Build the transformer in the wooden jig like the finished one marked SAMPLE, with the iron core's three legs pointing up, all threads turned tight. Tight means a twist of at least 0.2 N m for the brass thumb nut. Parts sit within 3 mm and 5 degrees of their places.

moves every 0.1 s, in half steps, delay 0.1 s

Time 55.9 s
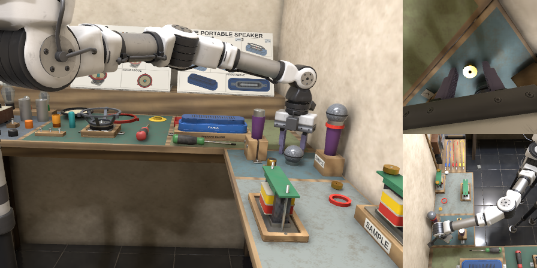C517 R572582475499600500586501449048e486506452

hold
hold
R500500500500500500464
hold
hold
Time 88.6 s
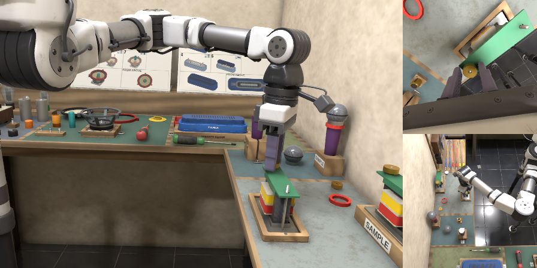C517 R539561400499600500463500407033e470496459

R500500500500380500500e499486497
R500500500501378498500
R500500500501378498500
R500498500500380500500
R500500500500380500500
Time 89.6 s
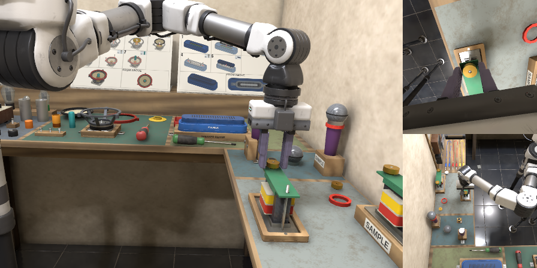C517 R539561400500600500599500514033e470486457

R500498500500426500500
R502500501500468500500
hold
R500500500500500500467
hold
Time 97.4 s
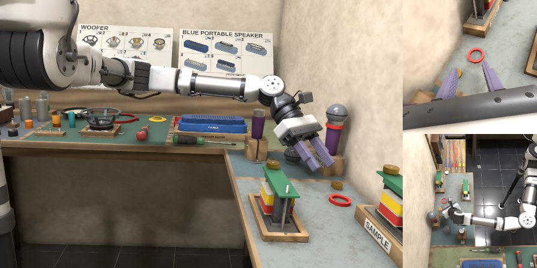C517 R575568420548562438421500439046e455527463

R522506518492462491500
R519506516492464491500
R515504514493470492500
R510504510497476494500
R506502506498486496500
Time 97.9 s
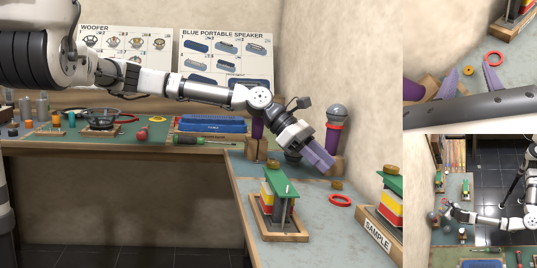C517 R580569423570554452444500417046e449527464

R503500502
hold
hold
hold
R514514492
R527526486
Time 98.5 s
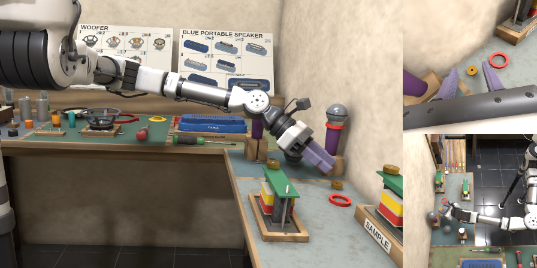C517 R581570424573552456449500414046e449526464

R529536482502500501500
R521536487
R511534493
R505530496
R502518501
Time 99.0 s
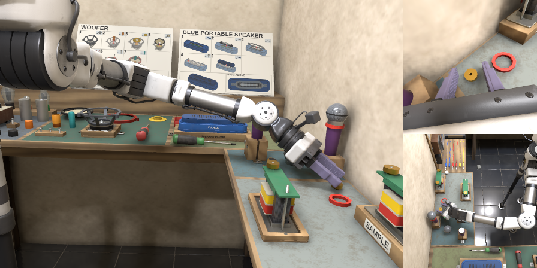C517 R586577421573553456449500414046e455529462

hold
hold
R500500500500500500460
R500500500500500500460
R500500500500500500460
R500500500500500500460
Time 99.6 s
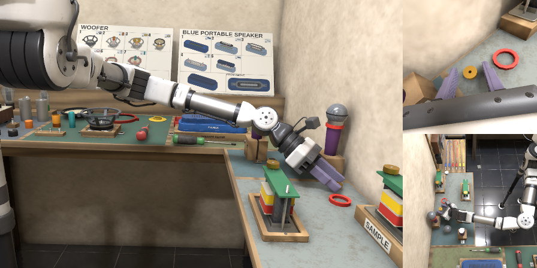C517 R587580421573553457449500414042e455531462

R500500500500500500472
hold
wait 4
R499468497
R493436492500502500500
R477414475500504500500
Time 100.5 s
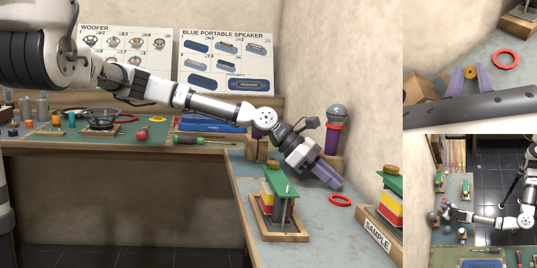C517 R587578421573553456449500414024e455530462

R458420457500508500500
R442438436498512499500
R431458423498514499500
R426472416498516499500
R425474415500516500500
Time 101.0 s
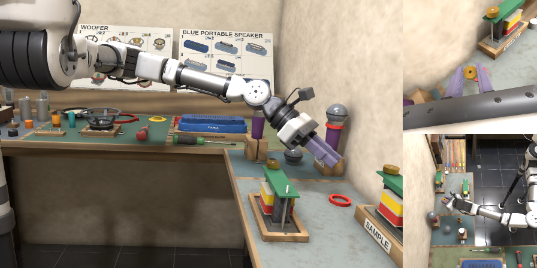C517 R576561409570552451443500418024e448516466

R425474415500516500500
R423474414500516500500
R422476415499516502500
R424476416499516502500
R427476418500516500500
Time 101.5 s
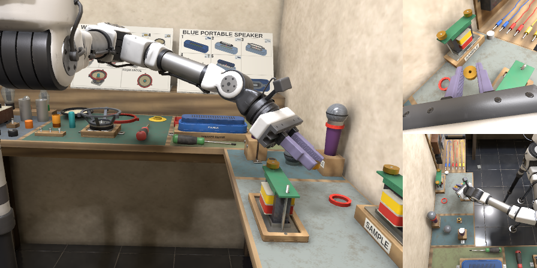C517 R556555388563553443433500426024e441505466

R433480424498514499500
R450498443498510499500
R469514466500506500500
R487516483
hold
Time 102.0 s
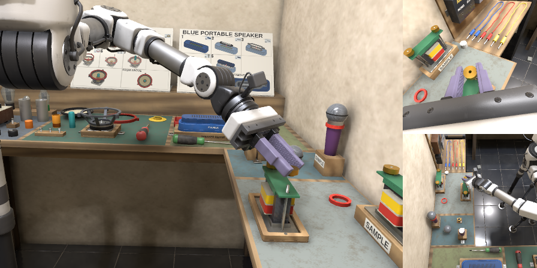C517 R541553373557552437426500433024e440496466

hold
hold
R502508501499500502500
R502514501
R502514501
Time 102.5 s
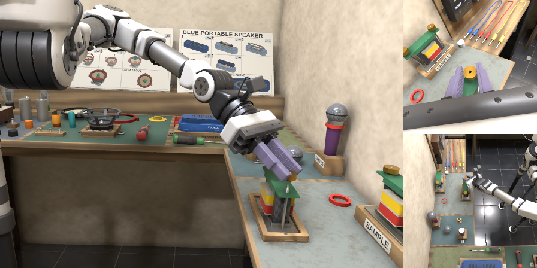C517 R541554372557553437426500433024e441496465

R500510500
R500510500
R500512500
R500508500
hold
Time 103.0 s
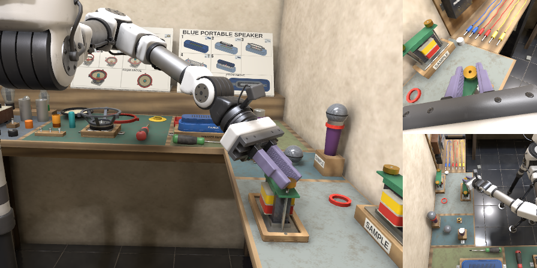C517 R541557372557553437426500433024e442498466

hold
R500502500
R500506500
R500508500
R500506500500500500516
R500504500
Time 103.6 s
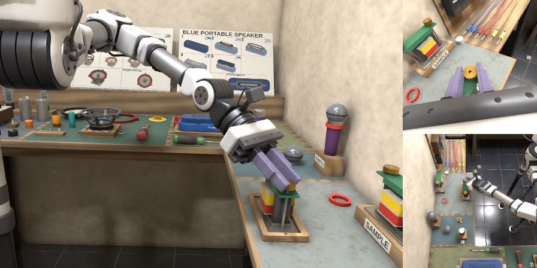C517 R541559372557553437426499433024e442499466

hold
hold
hold
hold
R500500500502500501500
